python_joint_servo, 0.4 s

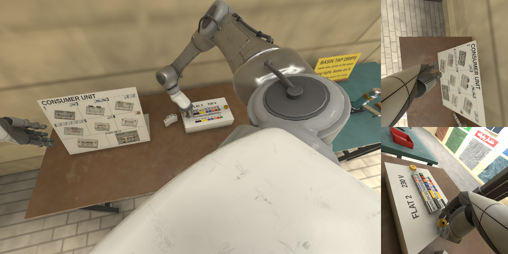R joints 73 52 -123 68 -54 74 10, 493 -380 79, 0 -1 -100, -100 -4 0, 18, tips 16 33 134, 26 67 136, 7 67 135, -11 44 65. L joints 42 38 -20 101 -116 92 -50, 617 84 354, 15 -88 -45, -27 -48 84, 40, tips 30 -104 101, 29 -155 104, 5 -166 111, -19 -156 105. Torso joints 936. Base. Head -43 58. Camera 104 -47 760, 38 -36 -85, -69 -73 0
right.servo_j([1.278, 0.915, -2.155, 1.180, -0.950, 1.284, 0.171])
right.gripper.move(0.018)
right.move_thumb(0.016, 0.033, 0.134)
right.move_index(0.026, 0.067, 0.136)
right.move_middle(0.007, 0.067, 0.135)
right.move_ring(-0.011, 0.044, 0.065)
left.servo_j([0.735, 0.660, -0.353, 1.767, -2.024, 1.606, -0.878])
left.gripper.move(0.040)
left.move_thumb(0.030, -0.104, 0.101)
left.move_index(0.029, -0.155, 0.104)
left.move_middle(0.005, -0.166, 0.111)
left.move_ring(-0.019, -0.156, 0.105)
torso.move(0.936)
base.move(0.000, 0.000, 0.000)
head.move(-0.756, 1.018)

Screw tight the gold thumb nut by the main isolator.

right.servo_j([1.162, 1.034, -2.050, 1.167, -0.679, 1.189, 0.484])
right.gripper.move(0.003)
right.move_thumb(0.016, 0.045, 0.130)
right.move_index(0.025, 0.060, 0.134)
right.move_middle(0.007, 0.062, 0.134)
right.move_ring(-0.011, 0.045, 0.061)
left.servo_j([0.735, 0.660, -0.353, 1.768, -2.024, 1.606, -0.877])
left.move_thumb(0.031, -0.104, 0.101)
left.move_middle(0.005, -0.165, 0.111)
base.move(0.000, 0.000, 0.001)
